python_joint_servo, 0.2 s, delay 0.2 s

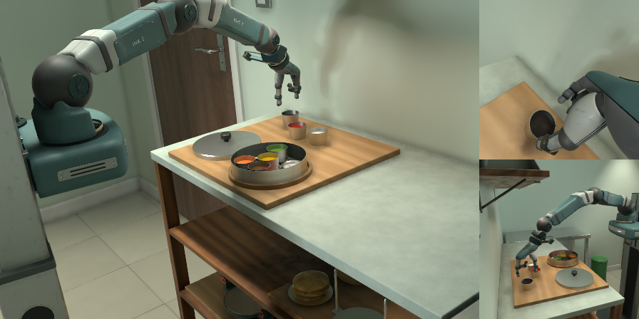R joints -25 70 48 26 8, 757 348 108, -3 8 -100, 95 32 -1, 45, tips 15 6 125, 15 88 126, 6 44 74. Torso joints 730. Camera -67 -1126 606, 37 85 -38, 90 -43 -10
arm.servo_j([-0.437, 1.216, 0.836, 0.447, 0.143])
arm.gripper.move(0.045)
arm.move_thumb(0.015, 0.006, 0.125)
arm.move_index(0.015, 0.088, 0.126)
arm.move_middle(0.006, 0.044, 0.074)
torso.move(0.730)

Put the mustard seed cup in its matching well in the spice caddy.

arm.servo_j([-0.441, 1.255, 0.792, 0.444, 0.144])
arm.move_thumb(0.015, 0.005, 0.125)
